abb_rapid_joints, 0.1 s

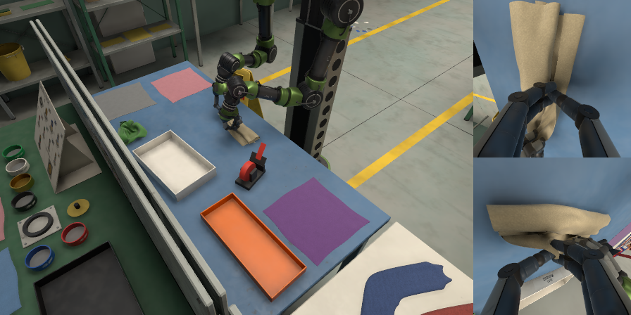R joints -18 -15 127 -14 -85 -85, 435 -68 57, 29 55 -78, -43 80 41, 0, tips 0 -4 141, 12 6 144, -12 6 144. L joints -24 5 108 -3 -88 -155, 452 30 35, -28 -13 -95, 96 -4 -27, 0, tips 0 2 145, 12 -2 147, -12 -3 146. Torso joints 598. Base. Camera 1062 915 944, -40 -57 -72, -80 60 -3
T_ROB_R: MoveAbsJ [-18.3,-14.7,126.7,-14.1,-85.1,-84.8], vmax, fine, tool0;
T_ROB_R: g_MoveTo 0.0;
T_ROB_R: Set_thumb [0.0,-4.3,141.1];
T_ROB_R: Set_index [11.5,6.2,144.3];
T_ROB_R: Set_middle [-11.5,5.7,144.3];
T_ROB_L: MoveAbsJ [-23.5,4.5,108.5,-2.8,-87.9,-155.4], vmax, fine, tool0;
T_ROB_L: g_MoveTo 0.0;
T_ROB_L: Set_thumb [0.0,1.8,145.0];
T_ROB_L: Set_index [11.5,-1.8,147.2];
T_ROB_L: Set_middle [-11.5,-2.9,146.3];
Set_torso [597.7];
Set_base [0.0,0.0,0.0];

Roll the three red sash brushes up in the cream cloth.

T_ROB_R: Set_thumb [0.0,6.5,135.7];
T_ROB_R: Set_index [11.5,-3.9,139.7];
T_ROB_R: Set_middle [-11.5,-3.6,139.8];
T_ROB_L: MoveAbsJ [-23.2,5.6,107.9,-2.3,-89.4,-155.6], vmax, fine, tool0;
T_ROB_L: Set_thumb [0.0,-7.2,139.0];
T_ROB_L: Set_index [11.5,7.2,142.2];
T_ROB_L: Set_middle [-11.5,4.1,142.3];
Set_base [0.0,0.2,0.0];
